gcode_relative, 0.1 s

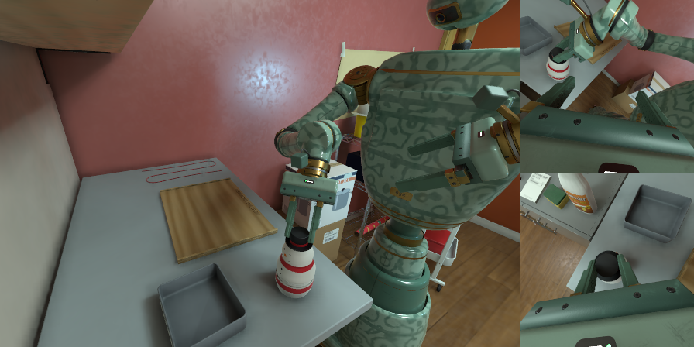R 535 -39 145, 49 30 -82, 52 -86 0, 36. L 372 68 295, 7 -83 -56, -92 -27 29, 110. Base. Camera 845 205 449, -58 -71 -41, -78 62 3

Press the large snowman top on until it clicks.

T1 G91 G1 X-0.3 Y-0.3 Z-1.3 A0.0 B0.0 C0.0 S26.3
